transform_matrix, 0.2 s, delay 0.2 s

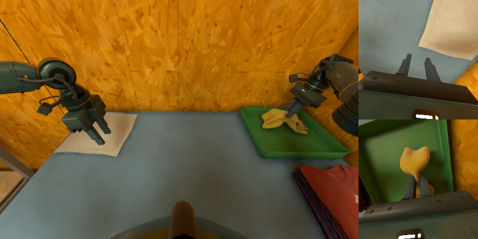R 595 -452 878, 0 26 -97, 100 -1 0, 12. L 416 252 915, 1 -15 -99, 100 -1 1, 36. Base. Camera 114 2 1246, 76 2 -65, 2 -100 0
right matrix: 0.012 1.000 -0.001 0.595 0.966 -0.011 0.257 -0.452 0.256 -0.004 -0.967 0.878; gripper: 0.012
left matrix: 0.013 1.000 0.005 0.416 0.989 -0.012 -0.148 0.252 -0.148 0.007 -0.989 0.915; gripper: 0.036
base: 0.000 0.000 0.000

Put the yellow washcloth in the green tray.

right matrix: 0.009 1.000 -0.001 0.591 0.980 -0.009 0.201 -0.461 0.201 -0.003 -0.980 0.860; gripper: 0.007
